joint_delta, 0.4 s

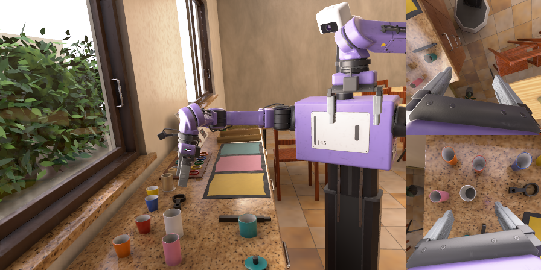R joints 97 58 95 86 -63 -116 -72, 596 -375 196, 23 -16 -96, -67 -74 -4, 94. L joints 147 32 69 96 96 122 -163, 411 107 375, 0 0 -100, 0 100 0, 94. Torso joints 786. Base. Camera 1218 272 543, -74 -63 -23, -63 77 -10

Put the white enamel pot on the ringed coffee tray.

R416493547461400620241500 L499500500501500499501500 B500500500
